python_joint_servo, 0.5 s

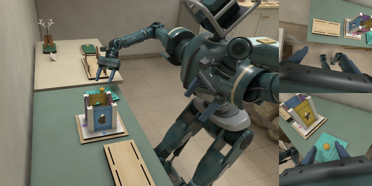R joints 99 109 -107 123 -68 44 -42, 375 -371 93, 55 49 -68, 67 -75 0, 60. L joints 5 115 37 141 -57 71 46, 296 211 270, 39 -20 -90, -29 -95 9, 110. Torso joints 291. Base. Camera 774 667 671, -44 -74 -50, -87 48 6
right.servo_j([1.719, 1.908, -1.869, 2.143, -1.182, 0.766, -0.726])
right.gripper.move(0.060)
left.servo_j([0.081, 2.011, 0.638, 2.466, -0.994, 1.238, 0.809])
left.gripper.move(0.110)
torso.move(0.291)
base.move(0.000, 0.000, 0.000)

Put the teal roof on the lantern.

right.servo_j([1.683, 1.857, -1.938, 2.122, -1.197, 0.663, -0.749])
right.gripper.move(0.040)
left.servo_j([0.080, 2.012, 0.638, 2.466, -0.994, 1.237, 0.809])
